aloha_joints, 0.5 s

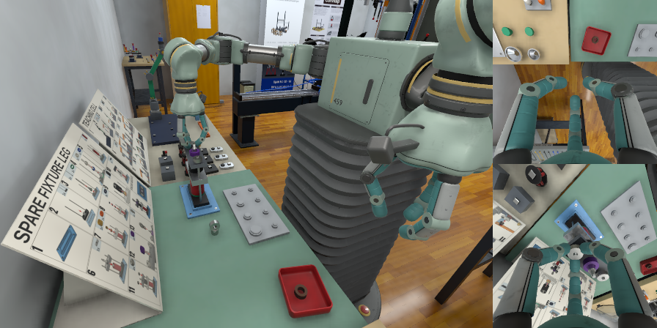R joints 93 38 -91 96 -118 104 97, 524 -174 187, 0 8 -100, -32 94 7, 18, tips 0 -16 146, 15 9 146, -15 9 146. L joints 131 73 -112 127 -111 120 -48, 339 355 290, -1 0 -100, 49 -87 0, 29, tips 0 23 146, 20 -11 146, -20 -11 146. Torso joints 360. Base. Camera 630 491 505, -35 -79 -51, -92 38 4
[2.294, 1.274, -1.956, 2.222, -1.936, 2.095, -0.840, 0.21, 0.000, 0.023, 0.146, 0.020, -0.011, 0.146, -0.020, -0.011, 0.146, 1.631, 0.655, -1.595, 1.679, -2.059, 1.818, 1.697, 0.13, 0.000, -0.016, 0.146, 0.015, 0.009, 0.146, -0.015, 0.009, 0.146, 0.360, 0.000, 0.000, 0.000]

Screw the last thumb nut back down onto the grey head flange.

[2.293, 1.273, -1.956, 2.221, -1.936, 2.094, -0.840, 0.21, 0.000, 0.022, 0.146, 0.020, -0.012, 0.146, -0.020, -0.011, 0.146, 1.562, 0.648, -1.488, 1.669, -2.157, 1.928, 2.527, 0.02, 0.000, -0.003, 0.139, -0.002, -0.002, 0.137, 0.001, 0.001, 0.136, 0.360, 0.000, 0.000, 0.000]
